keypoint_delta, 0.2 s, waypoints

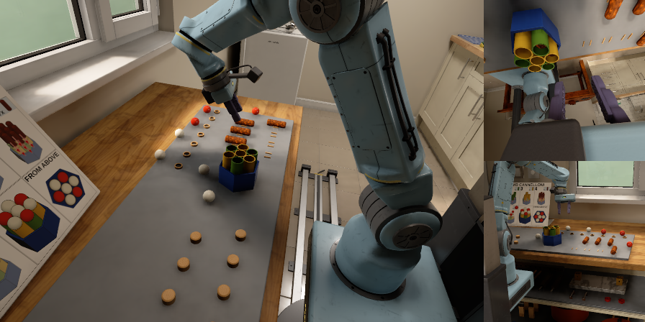R 11 318 629, 50 87 1, 8 -6 99, 38. Base. Camera 495, 5 59 81, 100 -8 0

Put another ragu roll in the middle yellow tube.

R523506521462516500466516499 B500500500
